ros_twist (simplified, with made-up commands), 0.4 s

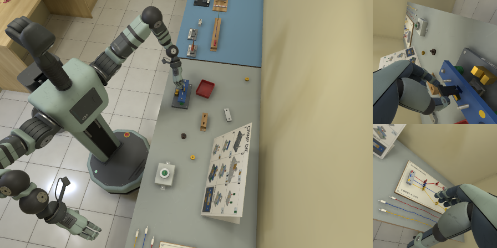R 479 -342 387, 0 0 -100, 100 0 0, 81, tips 13 -10 103, 18 89 104, 3 90 105, -11 90 102. L 313 462 116, 38 18 -91, -43 90 0, 12, tips 12 -23 105, 13 -57 105, 6 -37 56, -8 -35 49. Base. Camera 800 -204 1241, -26 37 -89, 83 55 -1

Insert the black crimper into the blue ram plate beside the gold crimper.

right_twist: {linear: {x: 0.000, y: 0.000, z: 0.000}, angular: {x: 0.00, y: 0.00, z: 0.00}}
right_gripper: {position: 0.081}
right_thumb: {thumb_x: 0.000, thumb_y: 0.000, thumb_z: 0.000}
right_index: {index_x: 0.000, index_y: 0.000, index_z: 0.000}
right_middle: {middle_x: 0.000, middle_y: 0.000, middle_z: 0.000}
right_ring: {ring_x: 0.000, ring_y: 0.000, ring_z: 0.000}
left_twist: {linear: {x: 0.004, y: 0.001, z: -0.017}, angular: {x: 0.00, y: 0.00, z: 0.00}}
left_gripper: {position: 0.000}
left_thumb: {thumb_x: 0.000, thumb_y: 0.000, thumb_z: 0.000}
left_index: {index_x: 0.000, index_y: 0.000, index_z: 0.000}
left_middle: {middle_x: 0.000, middle_y: 0.000, middle_z: 0.000}
left_ring: {ring_x: 0.000, ring_y: 0.000, ring_z: 0.000}
cmd_vel: {linear: {x: 0.000, y: 0.000}, angular: {z: 0.000}}
